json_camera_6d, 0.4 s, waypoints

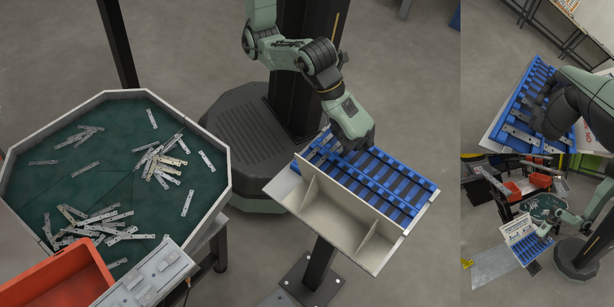R 302 -24 1118, 3 59 81, 69 57 -44, 0, tips 22 42 129, 25 67 131, 8 54 76, -14 52 67. Base. Camera 1010, -1 -58 -81
{"arm": {"position": [0.302, -0.024, 1.118], "rotation": [0.721, -0.574, 0.388, 0.692, 0.570, -0.442], "gripper": 0.000, "thumb": [0.022, 0.042, 0.129], "index": [0.025, 0.067, 0.131], "middle": [0.008, 0.054, 0.076], "ring": [-0.014, 0.052, 0.067]}, "base": [0.000, 0.000, 0.000]}

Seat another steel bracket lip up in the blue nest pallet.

{"arm": {"position": [0.311, -0.019, 1.126], "rotation": [0.721, -0.577, 0.383, 0.691, 0.566, -0.449], "gripper": 0.000, "thumb": [0.023, 0.048, 0.126], "index": [0.026, 0.062, 0.128], "middle": [0.008, 0.053, 0.077], "ring": [-0.014, 0.052, 0.067]}, "base": [0.000, 0.000, 0.000]}
